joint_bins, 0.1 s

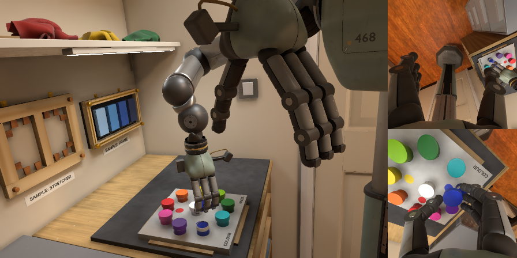R joints 32 72 -54 122 -80 -24 62, 346 -353 972, 0 1 -100, 32 95 1, 38, tips 0 -28 145, 23 24 146, 0 28 147, -23 24 146. L joints 125 6 -110 96 -70 33 -90, 486 -24 1264, 0 0 -100, 0 -100 0, 126, tips 0 76 145, 23 -74 147, 0 -74 147, -23 -74 147. Torso joints 921. Base. Camera 724 175 1357, -56 -79 -27, -80 60 -9

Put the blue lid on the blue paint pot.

134 125 120 124 130 127 127 46 128 128 128 128 128 128 128 128 128 128 128 128 128 128 128 128 128 128 128 255 128 128 128 128 128 128 128 128 128 128 128 128 128 128 128 128
